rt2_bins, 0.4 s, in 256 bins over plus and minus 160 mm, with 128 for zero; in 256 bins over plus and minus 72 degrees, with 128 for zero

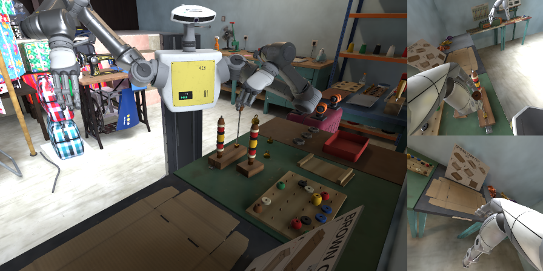R 423 -473 1079, 0 0 -100, 100 0 0, 104, tips 9 -10 133, 25 112 135, 7 113 135, -11 113 131. L 460 76 1010, -30 -20 -93, -56 83 0, 11, tips 15 -30 134, 17 -68 135, 7 -47 74, -11 -45 66. Base. Camera 1209 -353 1305, -84 31 -44, 34 94 1

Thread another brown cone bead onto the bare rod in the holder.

0 128 128 128 128 128 128 0 128 128 128 128 128 128 128 128 128 128 128 128 127 128 72 128 128 128 255 128 128 128 128 128 128 128 128 128 128 128 128 128 128 128
